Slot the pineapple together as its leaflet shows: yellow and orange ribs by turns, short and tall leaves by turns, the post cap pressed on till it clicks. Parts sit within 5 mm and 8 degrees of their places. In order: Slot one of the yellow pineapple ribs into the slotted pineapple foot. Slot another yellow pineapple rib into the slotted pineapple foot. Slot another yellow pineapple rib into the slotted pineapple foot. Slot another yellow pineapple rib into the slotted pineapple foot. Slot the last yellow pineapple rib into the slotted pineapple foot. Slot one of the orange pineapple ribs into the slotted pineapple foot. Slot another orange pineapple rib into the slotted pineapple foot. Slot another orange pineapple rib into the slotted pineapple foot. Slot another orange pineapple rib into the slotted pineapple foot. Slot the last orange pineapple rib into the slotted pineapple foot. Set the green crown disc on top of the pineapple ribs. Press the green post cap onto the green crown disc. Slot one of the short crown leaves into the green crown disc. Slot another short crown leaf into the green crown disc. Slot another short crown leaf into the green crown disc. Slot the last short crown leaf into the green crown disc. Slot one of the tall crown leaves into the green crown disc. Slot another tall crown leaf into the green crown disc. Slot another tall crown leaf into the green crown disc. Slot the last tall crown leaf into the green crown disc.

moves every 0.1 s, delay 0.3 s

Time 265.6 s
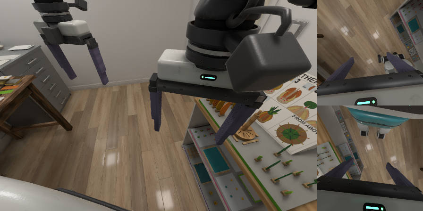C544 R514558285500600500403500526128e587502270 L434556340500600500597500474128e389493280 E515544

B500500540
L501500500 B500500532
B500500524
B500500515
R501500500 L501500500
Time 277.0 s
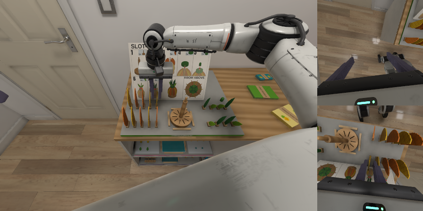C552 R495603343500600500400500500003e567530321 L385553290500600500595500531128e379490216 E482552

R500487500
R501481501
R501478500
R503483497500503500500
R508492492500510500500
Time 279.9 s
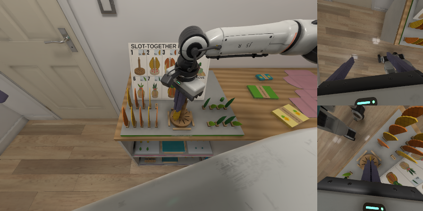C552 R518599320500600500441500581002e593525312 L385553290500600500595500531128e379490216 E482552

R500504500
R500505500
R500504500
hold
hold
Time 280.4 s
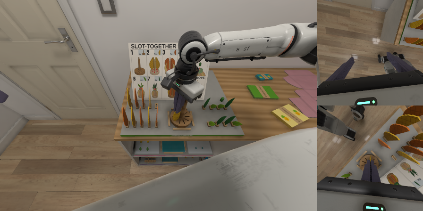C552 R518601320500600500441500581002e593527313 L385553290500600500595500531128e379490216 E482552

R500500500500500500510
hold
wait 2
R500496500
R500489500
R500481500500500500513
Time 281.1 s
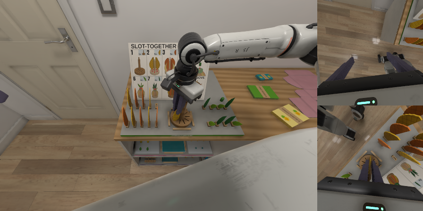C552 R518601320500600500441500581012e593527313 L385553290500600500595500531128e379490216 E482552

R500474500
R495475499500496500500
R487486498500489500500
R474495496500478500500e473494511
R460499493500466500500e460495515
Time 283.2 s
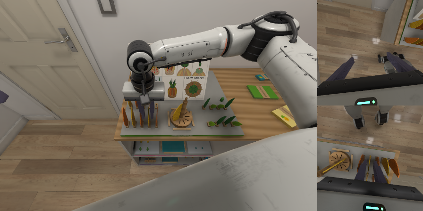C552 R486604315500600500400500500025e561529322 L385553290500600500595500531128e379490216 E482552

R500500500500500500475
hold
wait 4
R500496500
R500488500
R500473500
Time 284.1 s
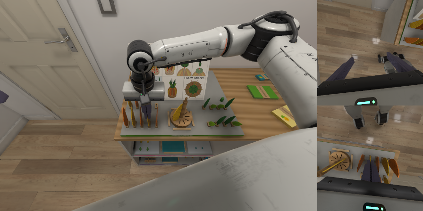C552 R486604315500600500400500500002e561529322 L385553290500600500595500531128e379490216 E482552

R500458500
R501447500500502499500
R503443501500506499500e501470494
R508447505500515500500e506470492
R515456509500529500500
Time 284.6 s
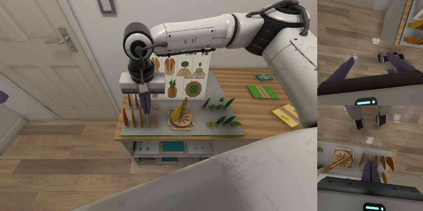C552 R486589315499600500400499501002e561520320 L385553290500600500595500531128e379490216 E482552

R520469512499541500500
R524485514499548500500
R526496515500551499500
R526500515500552499500e524493492
R526506515500552500500
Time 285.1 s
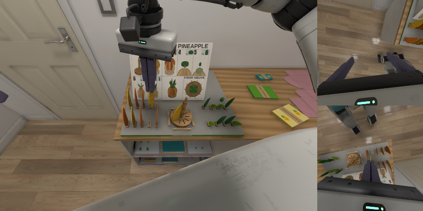C552 R494565319499600500414500551002e570509316 L385553290500600500595500530128e379490216 E482552

R526516515500552500500
R526530515500552500500
R525543515500551500500
R522549513500544499500e518516498
R517549510500534500500e512515499
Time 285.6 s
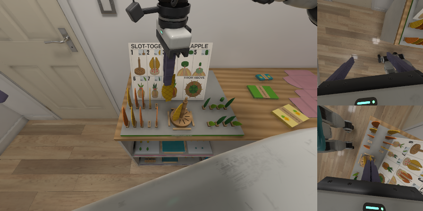C552 R508570327500600500497500600002e583510313 L385553290500600500595500531128e379490216 E482552

R510541506501522500500
R504528503501510500500
R501515501
R500506500
hold
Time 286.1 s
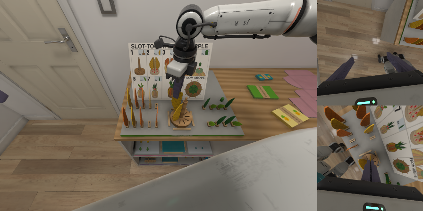C552 R518594333500600500558500581002e589518313 L385553290500600500595500531128e378490215 E482552

hold
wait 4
R500500499
R500502499
R500504499
R500505499
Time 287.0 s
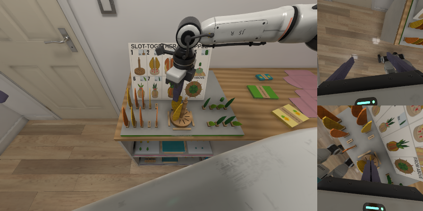C552 R518597333500600500559500581002e589519313 L385553290500600500595500531128e379490216 E482552

R500504500
R500504500
R500505500
R500504500
R500504500
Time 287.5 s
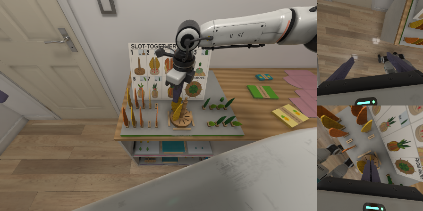C552 R518599333500600500559500581002e589520313 L385553290500600500595500531128e379490216 E482552

R500504500
R500503500
hold
hold
hold
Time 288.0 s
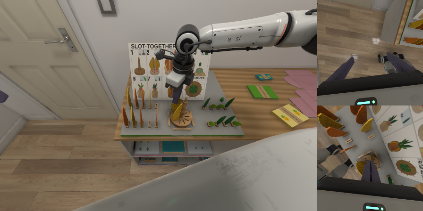C552 R518601333500600500559500581002e589521313 L385553290500600500595500530128e379490216 E482552

R500500500500500500510
hold
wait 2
R500495500
R500487500
R500479500500500500513
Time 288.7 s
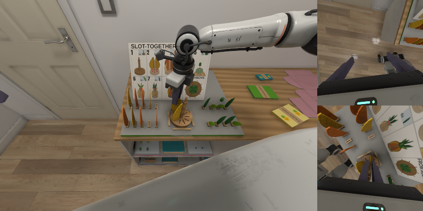C552 R518601333500600500559500581012e589521313 L385553290500600500595500531128e379490216 E482552

R500474500
R495478502500504500500
R488489504500510500500
R475497508500521500500e473492509
R459500513500535500500e458491513
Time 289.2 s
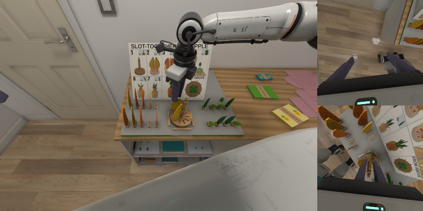C552 R517591333500600500559500580025e589517313 L385553290500600500595500531128e379490216 E482552

R450500517500542500500e448493513
R448501517500544500500
R456502515500538500500
R469504510501527501500
R483513505501515501500
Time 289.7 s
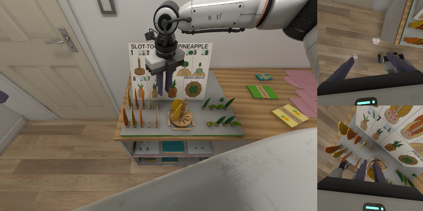C552 R498590339500600500594500535025e566513318 L385553290500600500595500531128e379490216 E482552

R494526502
R499530501
R500525501
R500515500
hold
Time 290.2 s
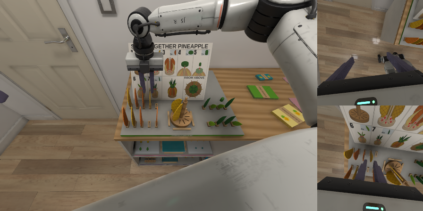C552 R486598343500600500600500500025e556518320 L385553290500600500595500530128e379490216 E482552

R501501500
R501500500500501500500
R500500500
hold
hold
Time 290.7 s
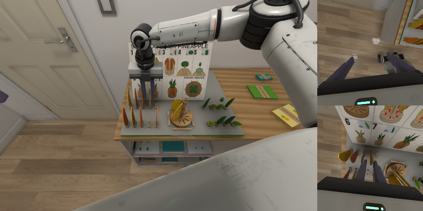C552 R486603343500600500600500500025e556520321 L385553290500600500595500531128e379490216 E482552

hold
R500500500500500500475
hold
hold
hold
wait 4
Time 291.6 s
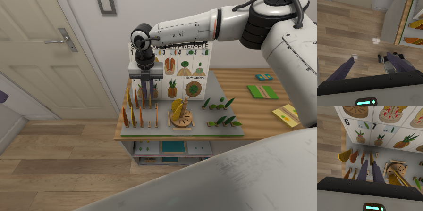C552 R486603343500600500600500500002e556520321 L385553290500600500595500531128e379490216 E482552

R500495500
R500487500
R500473500500499500500
R501457500
R508446498500494500500
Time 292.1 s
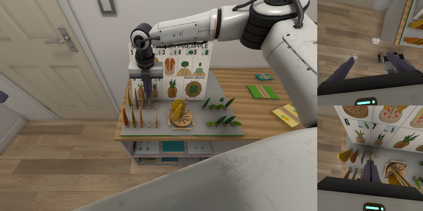C552 R486602343500600500600500500002e556519320 L385553290500600500595500531128e379490216 E482552

R519441494500483500500
R533441489500471499500
R547443484499459499500e543478485
R556452482499452499500e550488484
R558466481499450499500e551500484
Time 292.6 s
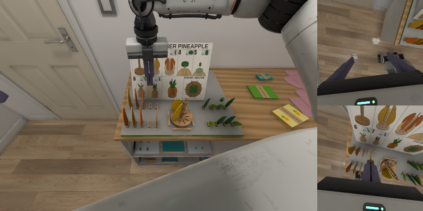C552 R492575341499600501598501519002e566507316 L385553290500600500595500530128e379490216 E482552

R558481481499449499500e550508483
R558493481499449499500
R551503484499456498500
R540511487499466498500
R525522492499477499500
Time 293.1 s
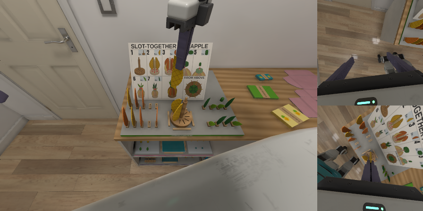C552 R522555331499600501544500590002e595507306 L385553290500600500595500530128e379490216 E482552

R511537497
R503548499500497499500
R500553500500499500500e507515498
R500552500
R500550500
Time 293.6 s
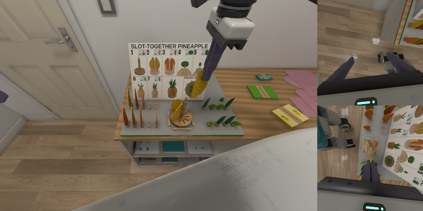C552 R538568327500600500500500600002e607518301 L385553290500600500595500531128e378490216 E482552

R500543500
R500529500
R500515500
R500506500
R500501500
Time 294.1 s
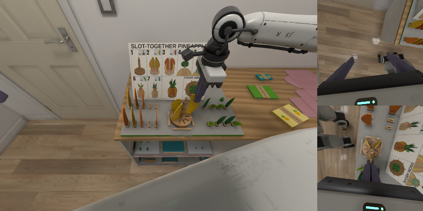C552 R538594326500600500499500600002e608526301 L385553290500600500595500531128e379490215 E482552

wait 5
R500501500
R500502500
R500504499
R500505499
R500504500
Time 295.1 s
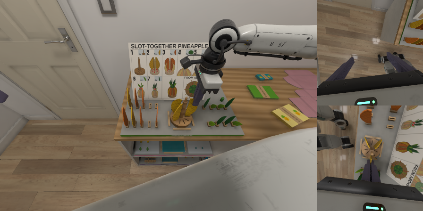C552 R538597326500600500499500600002e609527301 L385553290500600500595500531128e379490216 E482552

R500504500
R500504500
R500504500
R500504500
R500504500
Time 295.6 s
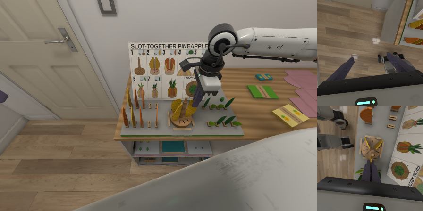C552 R538599326500600500500500600002e609527301 L385553290500600500595500531128e379490216 E482552

R500504500
hold
hold
R500500500500500500510
hold
